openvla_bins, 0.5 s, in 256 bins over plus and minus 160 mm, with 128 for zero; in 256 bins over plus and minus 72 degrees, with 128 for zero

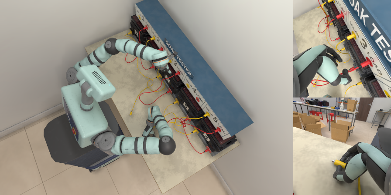R 25 281 1253, 31 78 54, -84 49 -22, 5, tips 15 23 90, 16 45 91, 5 37 62. L 125 -148 1125, 57 52 64, 50 40 -77, 14, tips 14 -21 90, 14 -58 92, 6 -37 59. Base. Camera 1265, 2 -38 -93

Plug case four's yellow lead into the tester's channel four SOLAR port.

140 89 94 151 114 111 0 128 132 127 129 124 126 128 129 124 56 130 122 134 118 101 44 128 128 128 128 128 128 128 128 128 128 128 128
